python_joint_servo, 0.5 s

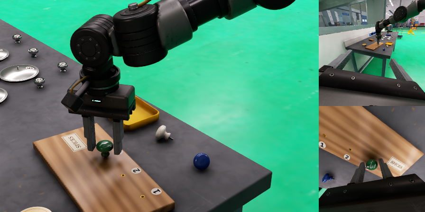R joints 62 17 18 16 36 -77 87, 647 -525 41, 0 0 -100, 57 -82 0, 41. L joints 15 46 -45 124 -14 -2 -152, 442 82 206, 44 -89 -7, -87 -41 -26, 110. Torso joints 839. Camera 1110 162 586, -57 -66 -49, -75 66 0
right.servo_j([1.080, 0.302, 0.310, 0.279, 0.626, -1.336, 1.516])
right.gripper.move(0.041)
left.servo_j([0.263, 0.797, -0.787, 2.157, -0.247, -0.030, -2.659])
left.gripper.move(0.110)
torso.move(0.839)

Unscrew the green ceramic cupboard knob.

right.servo_j([1.078, 0.304, 0.306, 0.281, 0.611, -1.341, 1.798])
right.gripper.move(0.026)
left.servo_j([0.263, 0.796, -0.787, 2.155, -0.246, -0.028, -2.660])
